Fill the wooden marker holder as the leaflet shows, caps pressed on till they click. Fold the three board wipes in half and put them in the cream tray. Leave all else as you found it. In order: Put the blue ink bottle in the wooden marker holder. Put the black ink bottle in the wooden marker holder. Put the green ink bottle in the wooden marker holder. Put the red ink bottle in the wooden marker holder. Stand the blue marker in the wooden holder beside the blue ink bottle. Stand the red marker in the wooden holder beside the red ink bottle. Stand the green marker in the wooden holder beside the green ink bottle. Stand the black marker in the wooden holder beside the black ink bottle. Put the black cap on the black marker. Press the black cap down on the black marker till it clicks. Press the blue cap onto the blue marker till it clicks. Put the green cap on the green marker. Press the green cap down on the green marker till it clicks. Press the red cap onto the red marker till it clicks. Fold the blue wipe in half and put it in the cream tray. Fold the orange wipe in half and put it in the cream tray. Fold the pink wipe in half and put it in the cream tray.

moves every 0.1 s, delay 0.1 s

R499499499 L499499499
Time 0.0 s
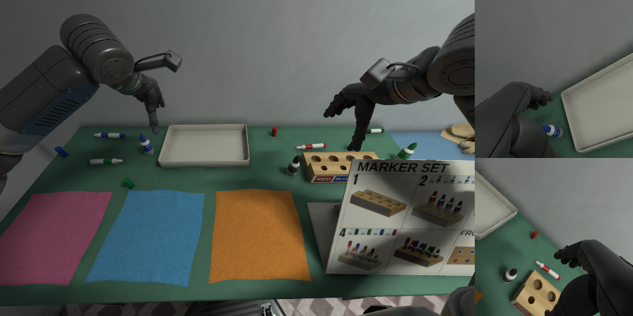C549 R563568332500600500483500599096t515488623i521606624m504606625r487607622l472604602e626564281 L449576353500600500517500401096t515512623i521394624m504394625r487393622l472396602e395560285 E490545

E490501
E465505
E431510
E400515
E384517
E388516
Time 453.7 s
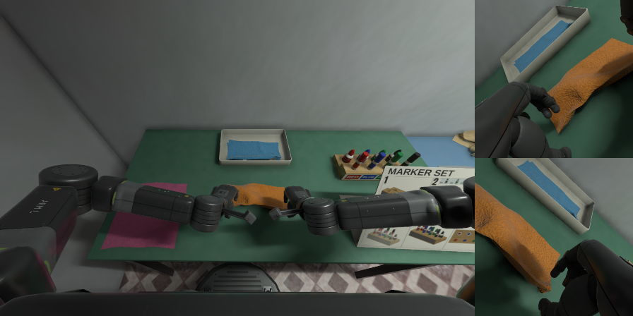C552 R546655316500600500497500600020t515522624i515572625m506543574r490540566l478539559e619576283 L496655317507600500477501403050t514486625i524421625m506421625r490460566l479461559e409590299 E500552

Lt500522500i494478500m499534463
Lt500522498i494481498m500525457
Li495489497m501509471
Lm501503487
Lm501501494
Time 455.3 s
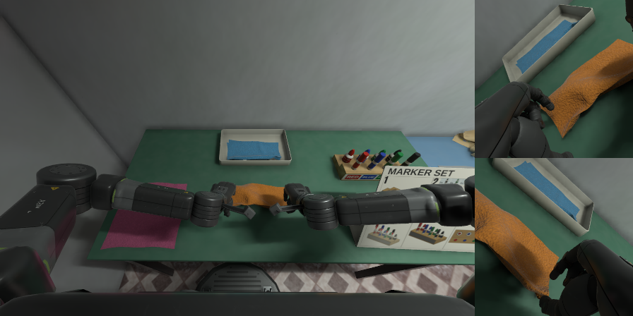C552 R546655319499600500498500600012t515527624i515566625m507543573r490540565l479539559e619576283 L495655320507600500479501402041t515491624i515412625m506456574r490460566l479461559e409590299 E500552

R501498510500501502500e500494503 L497499511500498500500t500489500i500512500
R500499510500501502500t500498500i500501500 L498499511500498500500t500492500i500512500
R500499511500501502500 L497499511500497500500t500498499i500506499
R501499511 L498499510500497500500t500503500i499501500
R501499510500501501500 L497499511500497500500t500499500i499502500e501495503
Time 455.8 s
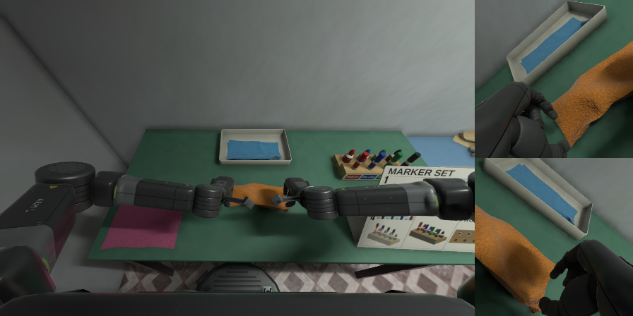C552 R546655325495600500499500600017t515524624i515569626m507543574r490540566l479539559e619574284 L494655326507600500484501401021t515478624i515428625m506457574r490460566l479461559e409589300 E500552

R501500510500501501500 L498499511t501494499i501508499m500500499
R499500510 L497499511500498500500t500499500i500502500m500500501
R500502510501500501500 L497501510500498500500t500498500i500503500m500500501
R499503509501500501500 L498501510500498500500t501490499i501510498m500500498r500499498l500500498
R500505508 L499502509t500500501i500501500m500499500r500499500l500500501
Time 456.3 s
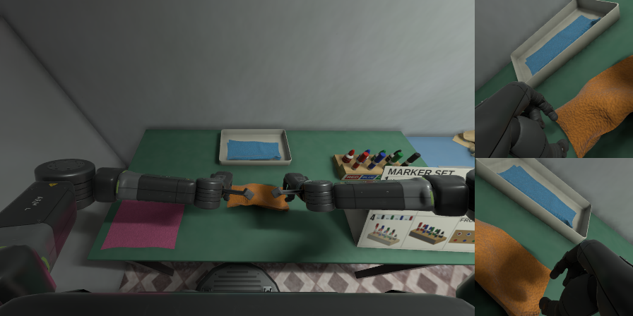C552 R547656330494600500500500600017t515524624i515569626m507543574r490540566l479539559e619574285 L493655332507600500488501401014t515474624i516433625m506457574r490460565l479461559e409588301 E500552

R499505508 L499503509500499500500i499497501r500500501l500500501
R500506508 L499505509t499505501i499493501m500500502
R500506508 L499506509
R500505507 L500506508
R499504506 L500506508
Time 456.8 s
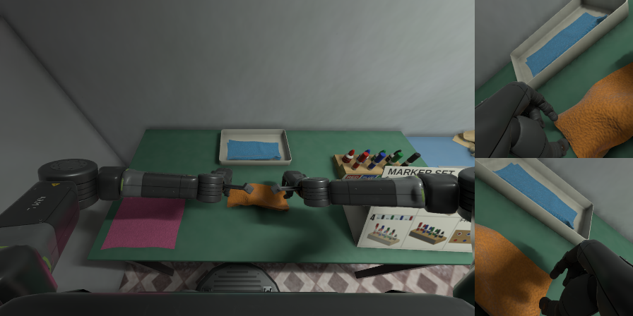C552 R547660335493600500500500600017t515524624i515569626m507543574r490540566l479539559e617575286 L493658336507600499488500401016t515475624i515431625m506456575r490460566l479461560e411589301 E500552

R499503504 L499505507
R499501502 L499504506
R499500501 L499503504
R500499500 L500502502
L499500501
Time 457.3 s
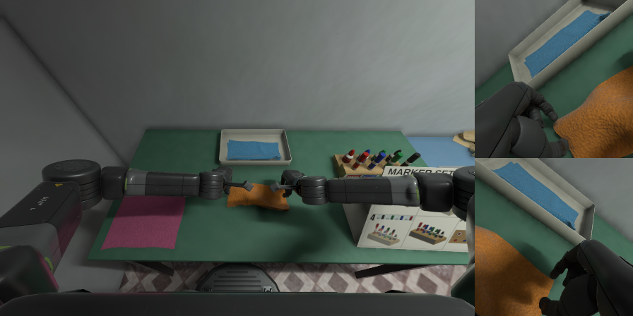C552 R547661336493600500500500600017t515524624i515569626m507543574r490540566l479539559e616576287 L493661339507600500488500401016t515475624i515431625m506456575r490460566l479461560e412589301 E500552

hold
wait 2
L500499499500499499500t500503500i500497500
R499500499 L500500500
R499501499 L499500500500497499500
R499502499 L499500500500496498500e501500501
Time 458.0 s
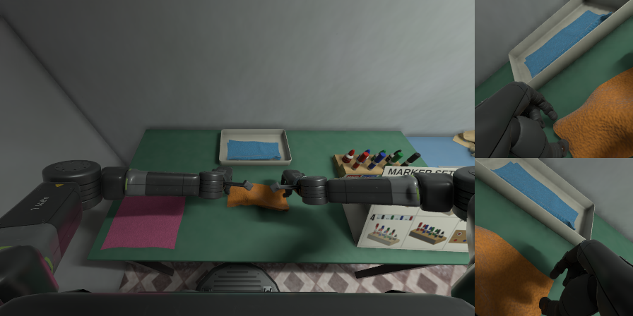C552 R547661336493600500500500600017t515524624i515569626m507543574r490540566l479539559e616576287 L493661340508600500489500401020t515477624i515429625m506457575r490460566l479461560e412590301 E500552

R500503500 L499500500500495497500
R500504499 L499501501499495497500
R499504499 L499501501499494497500
R499503499 L499501501500494497500
R499503499e498500502 L499502500500495498500
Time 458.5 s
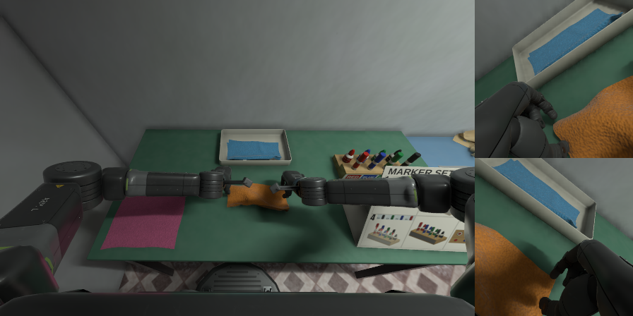C552 R547663336493600500500500600017t515524624i515569626m507543574r490540566l479539559e615577287 L493661340512599499499500400021t515478624i515428625m506457575r490460566l479461560e412591300 E500552

R500504499e498500502 L499503500500497499500
R499504499500501500500 L499504500500498499500
R500503499 L499505500
R499501499 L499505499
L500505499
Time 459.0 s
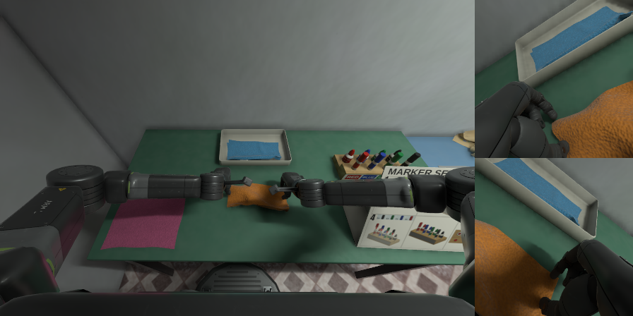C552 R547665336493600500501500600017t515524624i515569626m507543574r490540566l479539559e615578287 L493664341514599500503500400021t515478624i515428625m506457575r490460566l479461560e412593299 E500552

L500503499
L500502499
hold
hold
hold
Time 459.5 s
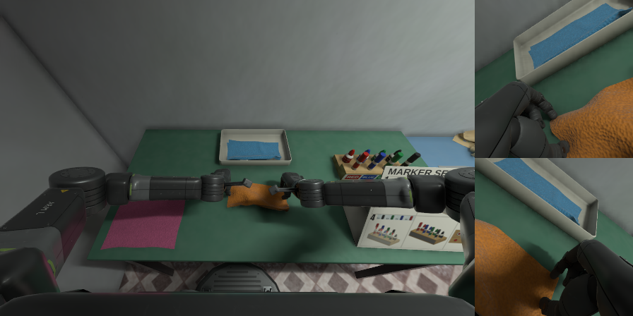C552 R547665336493600500501500600017t515524624i515569626m507543574r490540566l479539559e615578287 L493665341514599500503500400021t515478624i515428625m506457575r490460566l479461560e413593299 E500552

Lt500496500i500502500
Lt500494500i500504500
hold
Lt500495500i500504500
Lt500496500i500504500
Lt500496500
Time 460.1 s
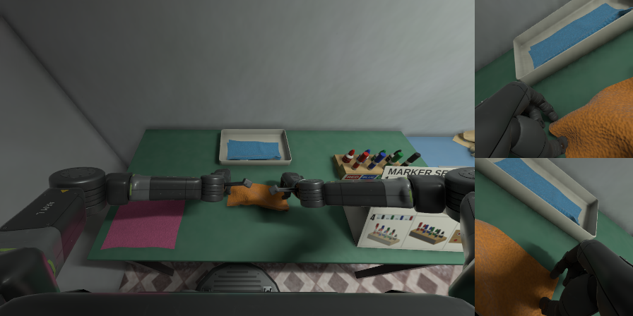C552 R547665336493600500501500600017t515524624i515569626m507543574r490540566l479539559e615578287 L493665341514599500503500400011t515471624i516433625m506457575r490460566l479461560e413593299 E500552

Lt500496500i500504500
Lt500496500i500504500
Lt500496500i500504500
Lt500496500i500504500
Lt500495500i500504500
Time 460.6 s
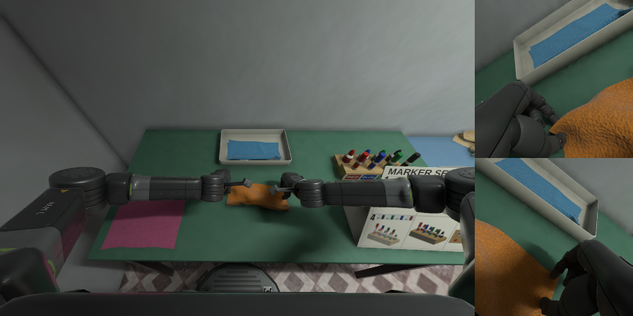C552 R547665336493600500501500600017t515524624i515569626m507543574r490540566l479539559e615578287 L493665341514599500503500400003t515465625i516438625m506457575r490460566l479461560e413593299 E500552

Lt500495500i500505500
Lt499495500i500505500
Lt499495500i500505500
Lt500495500i501505500
Lt500494500i501506500
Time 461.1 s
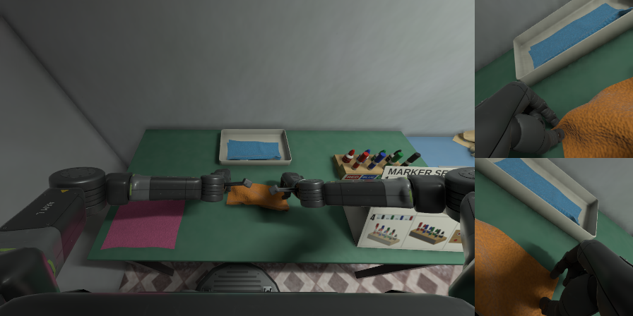C552 R547665336493600500501500600017t515524624i515569626m507543574r490540566l479539559e615578287 L493665341514599500503500400000t515460625i516444626m506457575r490460566l479461560e413593299 E500552

Lt500494499i501507499
Lt500493499i501508498
Lt500494498
Lt501486495i502514495m500500498r500500498l500500499
Lt502478492i504522491m500500497r500500497l501500497
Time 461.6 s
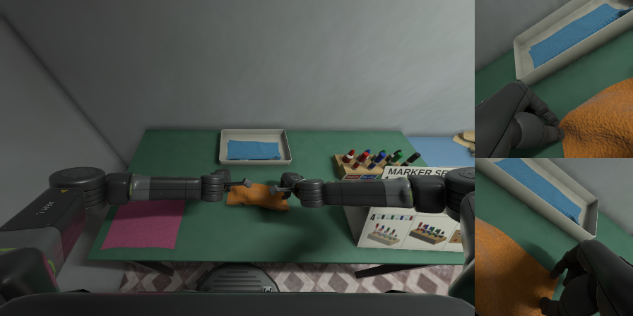C552 R547665336493600500501500600017t515524624i515569626m507543574r490540566l479539559e615578287 L493665341514599500503500400000t515459626i516445627m506457574r490460566l479461560e413593299 E500552

Lt503473490i505526489
Lm500500497r500500497
Lm500500497r500500497l501500497
Lm500500497
Lm500500497r500500497
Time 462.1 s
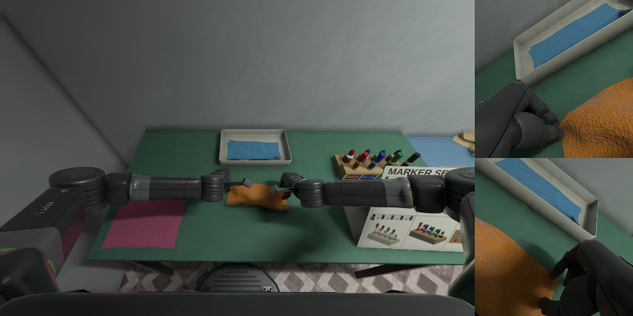C552 R547665336493600500501500600017t515524624i515569626m507543574r490540566l479539559e615578288 L493665341514599500503500400000t515458626i516445626m506456569r491460561l480461555e413593299 E500552

Lm500500497r500500497l500500498
Lm500500497l500500498
Lm500500497r500499497l500500498
Lm500500497l500499498
hold
Lm500499498r499499499
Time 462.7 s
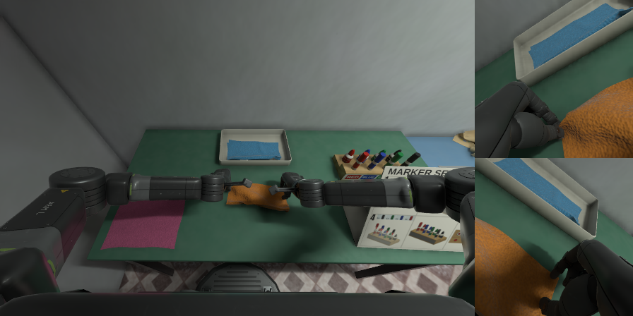C552 R547665336493600500501500600017t515524624i515569626m507543574r490540566l479539559e615578288 L493665341514599500503500400000t515458626i516445626m506456564r491459557l479460552e413593299 E500552

Ll500499499
Lm500499499r499499499
Lr500498499
Ll500499500
hold
R500500499
R500501499
R499502499
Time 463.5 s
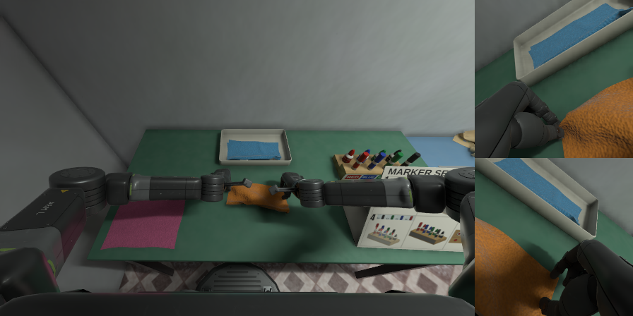C552 R547665336493600500501500600017t515524624i515569626m507543574r490540566l479539559e615578287 L493665341514599500503500400000t515458626i516445626m506455563r490457556l478458551e413593299 E500552

R499502499
R499502499
R499503499
hold
R500502499i500501500
